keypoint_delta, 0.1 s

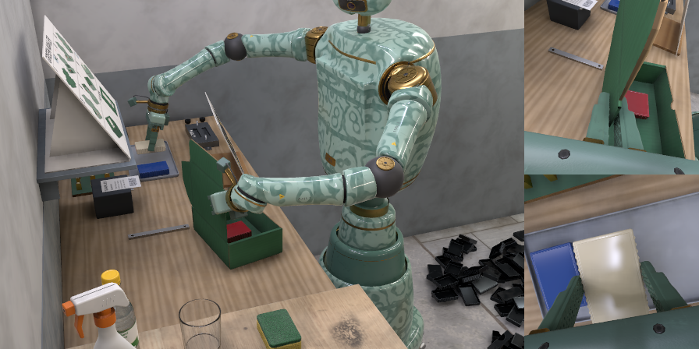R -401 840 1884, -27 96 -9, -29 0 96, 67. L -111 736 1279, -38 54 75, 89 1 45, 8. Base. Camera 917, -1 46 89, 100 2 0

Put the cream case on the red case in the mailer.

R509463465505502508504502491 L500500499504500503496500499 B500500500
